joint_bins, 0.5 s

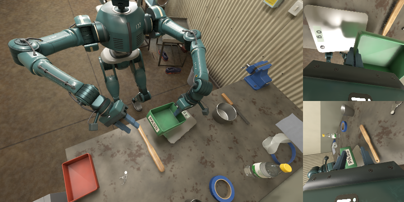R joints 119 48 -118 90 116 -31 57, 630 -177 219, 62 53 -58, -13 -65 -74, 43. L joints 105 11 -110 43 -52 80 -146, 620 72 131, 0 -30 -95, 10 -95 30, 2. Torso joints 361. Camera 810 -242 765, -41 30 -86, 43 90 11

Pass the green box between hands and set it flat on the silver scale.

117 84 109 71 89 96 155 100 129 136 101 147 101 129 156 3 127
